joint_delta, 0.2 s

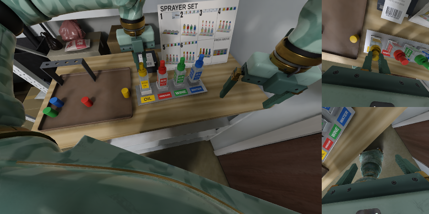R joints 120 43 -95 122 -107 109 -137, 398 -156 201, -1 0 -100, 0 -100 0, 110. L joints 112 46 -94 108 137 -112 130, 474 207 173, -1 -1 -100, 52 -85 0, 18. Torso joints 280. Base. Head 18 60. Camera 153 21 458, 48 15 -87, 31 -95 0

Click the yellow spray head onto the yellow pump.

L495501499502493505499516 B500500500
